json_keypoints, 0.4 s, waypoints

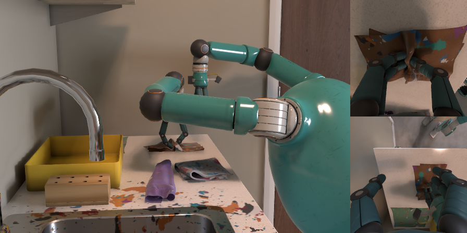R 506 -43 127, -1 1 -100, -73 69 1, 99, tips 0 -59 146, 12 57 147, -12 58 147. L 523 103 16, 2 0 -100, -69 -72 -2, 5, tips 0 10 143, 12 -13 145, -12 -11 145. Base. Camera -451 1310 412, 61 -77 -18, -78 -62 -1
{"right": {"points": [507.1, -43.3, 247.2, 549.1, -83.3, 126.4, 462.3, -1.7, 128.0], "thumb": [0.0, -58.7, 145.7], "index": [11.5, 57.4, 146.6], "middle": [-11.5, 57.8, 146.7]}, "left": {"points": [520.5, 102.6, 136.1, 514.0, 94.0, 15.9, 531.3, 112.1, 16.3], "thumb": [0.0, 10.4, 143.4], "index": [11.5, -12.6, 145.3], "middle": [-11.5, -10.7, 144.9]}, "base": [0.0, 0.0, 0.000]}

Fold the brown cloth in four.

{"right": {"points": [507.2, -43.1, 246.9, 549.2, -83.2, 126.1, 462.2, -1.5, 127.7], "thumb": [0.0, -58.4, 145.6], "index": [11.5, 57.2, 146.5], "middle": [-11.5, 58.2, 146.7]}, "left": {"points": [519.9, 102.7, 142.4, 514.0, 96.0, 22.3, 527.8, 110.5, 22.5], "thumb": [0.0, 4.7, 141.2], "index": [11.5, -6.1, 143.2], "middle": [-11.5, -6.8, 143.8]}}
